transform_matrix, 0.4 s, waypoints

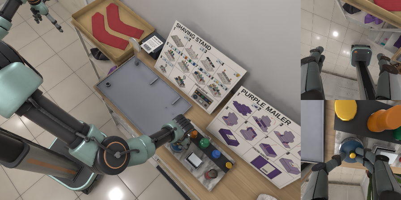R 273 -642 69, 1 -6 -100, -5 -100 6, 22, tips 0 -20 145, 12 19 146, -12 19 146. L 490 231 200, 0 0 -100, 0 -100 0, 126, tips 0 75 145, 12 -74 147, -12 -74 147. Base. Camera 21 -637 1032, 36 20 -91, 47 -88 0
right matrix: 0.999 -0.050 0.005 0.273 -0.049 -0.997 -0.060 -0.642 0.008 0.060 -0.998 0.069; gripper: 0.022; thumb: 0.000 -0.020 0.145; index: 0.012 0.019 0.146; middle: -0.012 0.019 0.146
left matrix: 1.000 0.000 -0.002 0.490 0.000 -1.000 0.000 0.231 -0.002 0.000 -1.000 0.200; gripper: 0.126; thumb: 0.000 0.075 0.145; index: 0.012 -0.074 0.147; middle: -0.012 -0.074 0.147
base: 0.000 0.000 0.000

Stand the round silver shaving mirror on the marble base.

right matrix: 1.000 0.013 -0.006 0.295 0.012 -0.998 -0.063 -0.624 -0.007 0.063 -0.998 0.122; gripper: 0.027; thumb: 0.000 -0.023 0.145; index: 0.012 0.021 0.146; middle: -0.012 0.021 0.147
left matrix: 1.000 0.000 -0.003 0.491 0.000 -1.000 0.000 0.230 -0.003 0.000 -1.000 0.200
